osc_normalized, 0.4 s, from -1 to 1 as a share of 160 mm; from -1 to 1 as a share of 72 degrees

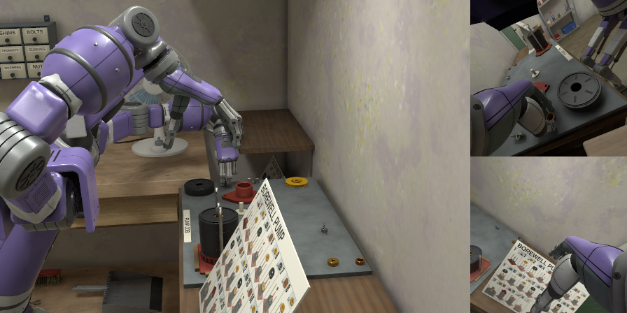R 379 -243 393, 0 0 -100, 100 0 0, 96, tips 15 -12 123, 21 106 124, 4 106 125, -13 107 122. L 469 480 29, 0 1 -100, -11 99 1, 14, tips 15 -34 123, 24 -63 125, 6 -63 125, -10 -40 61. Base. Camera 344 -1233 707, 9 94 -33, 99 -10 -3

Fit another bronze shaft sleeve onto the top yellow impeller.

[0.000, 0.000, 0.000, 0.000, 0.000, 0.000, -1.00, 0.000, 0.000, 0.000, 0.000, 0.000, 0.000, 0.000, 0.000, 0.000, 0.000, 0.000, 0.000, -0.021, -0.187, 0.295, 0.000, 0.000, 0.029, 1.00, 0.000, 0.000, 0.000, 0.000, 0.000, 0.000, 0.001, 0.011, -0.004, 0.000, -0.012, -0.018, 0.000, 0.000, 0.000]
